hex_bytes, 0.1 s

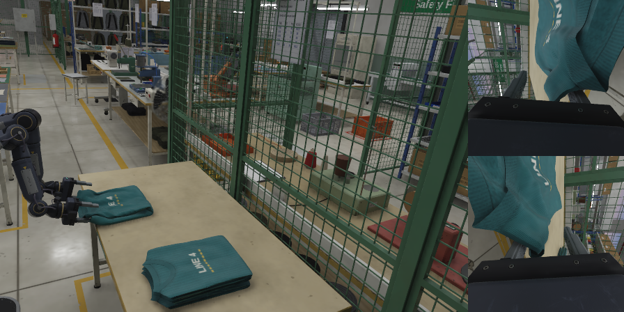R -561 848 1400, 84 29 46, 25 -96 14, 63. L -666 849 1602, 84 27 47, -23 96 -14, 67. Base. Camera 904, 3 35 94, 100 -8 0

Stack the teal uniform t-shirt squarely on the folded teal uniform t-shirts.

80480580B800800800BC28057FD807800800800B4F800800800
